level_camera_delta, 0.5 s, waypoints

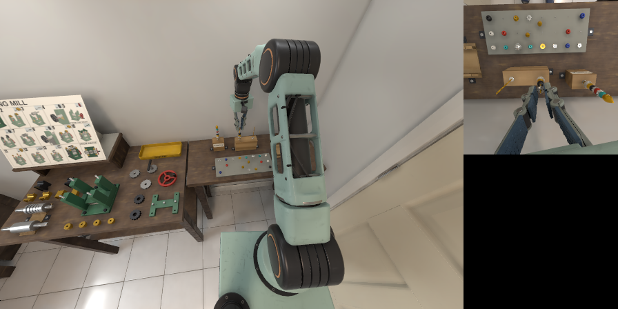R 44 564 636, 0 100 1, -93 0 -36, 15. Base. Camera 734, 0 79 62, 100 0 0

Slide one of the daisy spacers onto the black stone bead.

R500524500500500500515 B500500500
